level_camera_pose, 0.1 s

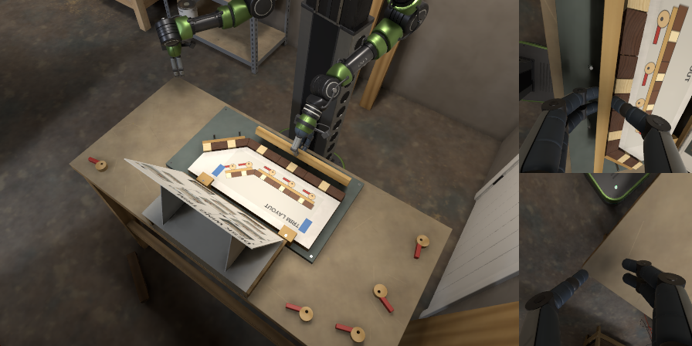R -337 1006 1140, 0 100 0, 17 0 -99, 48, tips 0 -33 146, 12 31 146, -12 32 146. L 129 998 716, -15 97 -19, -57 -24 -78, 12, tips 0 14 144, 12 -15 146, -12 -15 146. Base. Camera 1094, -1 85 53, 100 1 0
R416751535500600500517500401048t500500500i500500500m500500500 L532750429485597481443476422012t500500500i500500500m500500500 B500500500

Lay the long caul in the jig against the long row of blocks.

L532750429485597480443475422000t500476488i500523489m500523489
